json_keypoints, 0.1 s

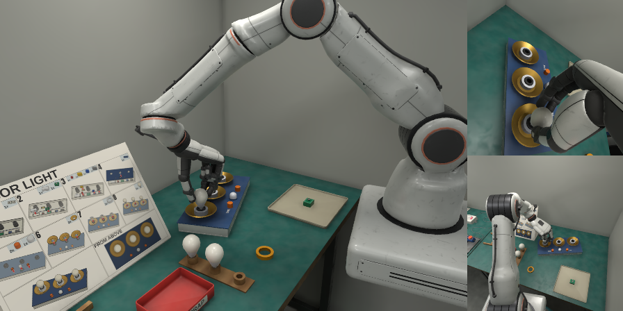R 631 -21 105, -1 0 -100, -31 -95 0, 35, tips 19 36 177, 33 91 178, 9 93 178, -14 60 80, -31 59 73. Base. Camera 151 775 594, 39 -84 -37, -91 -41 -1
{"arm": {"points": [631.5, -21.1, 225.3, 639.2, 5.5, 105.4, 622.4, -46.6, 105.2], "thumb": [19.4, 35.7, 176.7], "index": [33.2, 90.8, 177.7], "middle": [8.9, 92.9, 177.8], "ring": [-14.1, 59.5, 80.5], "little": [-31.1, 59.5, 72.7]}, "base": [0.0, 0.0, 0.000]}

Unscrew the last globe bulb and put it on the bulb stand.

{"arm": {"points": [631.6, -19.9, 224.6, 629.3, -0.5, 104.6, 634.1, -40.0, 104.7], "thumb": [23.7, 54.9, 172.6], "index": [32.2, 81.9, 175.1], "middle": [8.7, 82.8, 174.6], "ring": [-14.7, 60.7, 79.4], "little": [-30.4, 59.1, 72.9]}, "base": [-0.1, 0.0, 0.000]}
